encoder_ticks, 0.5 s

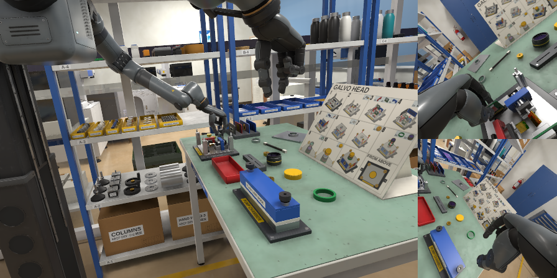R joints 24 91 -38 123 70 -42 22, 537 -299 321, -1 -1 -100, 90 43 -1, 23, tips 17 19 124, 26 73 125, 6 44 75, -13 40 67. L joints 15 59 -53 92 15 -34 64, 547 324 77, 0 -2 -100, -100 -2 0, 6, tips 16 -36 123, 25 -59 125, 6 -59 124, -13 -42 56. Torso joints 860. Base. Camera 302 -794 377, 17 95 -28, 98 -20 -8
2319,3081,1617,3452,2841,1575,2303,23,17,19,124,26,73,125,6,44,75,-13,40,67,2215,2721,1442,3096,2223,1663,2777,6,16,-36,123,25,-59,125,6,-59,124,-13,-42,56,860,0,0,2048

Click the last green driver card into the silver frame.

2320,3078,1616,3451,2841,1573,2303,23,17,19,124,26,73,125,6,43,74,-13,40,67,2214,2710,1441,3079,2217,1671,2776,0,21,-65,110,24,-40,117,6,-44,116,-13,-43,56,860,0,0,2048
